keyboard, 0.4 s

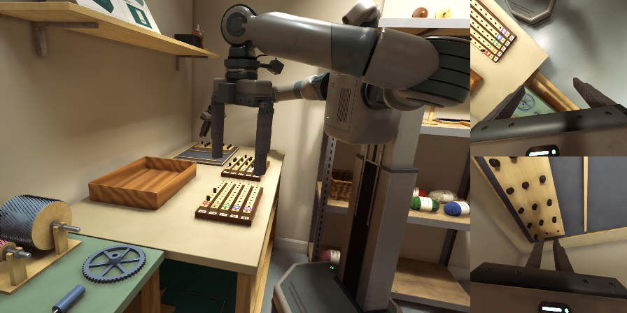R -192 352 1813, -34 90 26, -61 -1 -79, 25. L 12 163 574, 0 100 0, 64 0 -77, 128. Base. Camera 1229, 1 26 97, 100 -5 0

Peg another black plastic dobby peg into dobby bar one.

R> a6 f16 w39 e3
